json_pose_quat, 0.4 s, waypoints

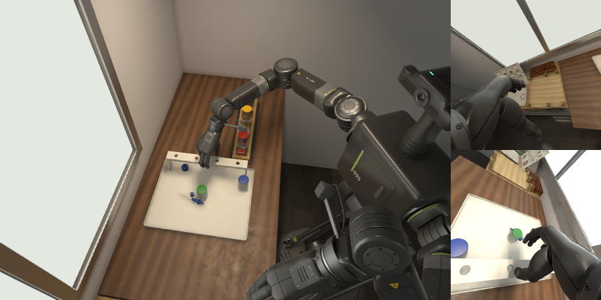R 467 -380 149, -1 0 -100, 77 64 -1, 58, tips 15 10 124, 24 83 125, 6 83 125, -10 40 66, -22 39 59. L 479 234 560, 0 0 -100, -100 0 0, 96, tips 15 12 123, 21 -106 124, 4 -106 125, -13 -107 122, -28 -104 102. Base. Camera 618 339 1154, -17 -59 -79, -96 28 0
{"right": {"position": [0.467, -0.380, 0.149], "rotation": [0.004, -0.426, -0.905, 0.002], "gripper": 0.058, "thumb": [0.015, 0.010, 0.124], "index": [0.024, 0.083, 0.125], "middle": [0.006, 0.083, 0.125], "ring": [-0.010, 0.040, 0.066], "little": [-0.022, 0.039, 0.059]}, "left": {"position": [0.479, 0.234, 0.560], "rotation": [0.001, -0.707, 0.707, 0.003], "gripper": 0.096, "thumb": [0.015, 0.012, 0.123], "index": [0.021, -0.106, 0.124], "middle": [0.004, -0.106, 0.125], "ring": [-0.013, -0.107, 0.122], "little": [-0.028, -0.104, 0.102]}, "base": [0.000, 0.000, 0.000]}

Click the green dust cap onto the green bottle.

{"right": {"position": [0.534, -0.303, 0.092], "rotation": [0.001, -0.426, -0.905, 0.002], "middle": [0.006, 0.084, 0.125], "little": [-0.021, 0.039, 0.059]}, "left": {"position": [0.480, 0.235, 0.560], "rotation": [0.001, -0.707, 0.707, 0.002]}}
